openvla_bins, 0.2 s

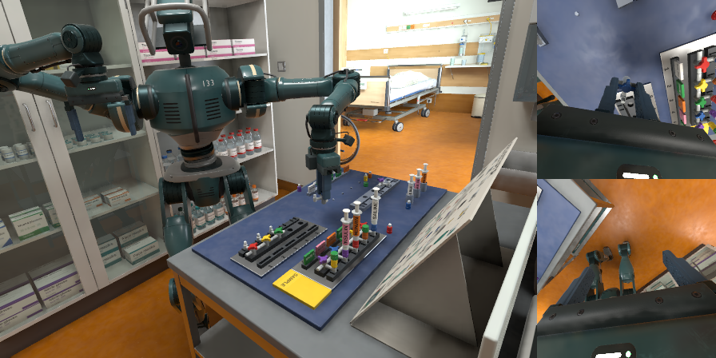R -393 -112 769, 7 93 37, -97 15 -19, 110. L 153 37 874, 8 92 38, 24 35 -91, 27. Base. Camera 465, -7 -93 -37

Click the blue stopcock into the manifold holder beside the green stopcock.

128 128 128 128 128 128 255 105 137 112 132 192 154 0 128 128 128
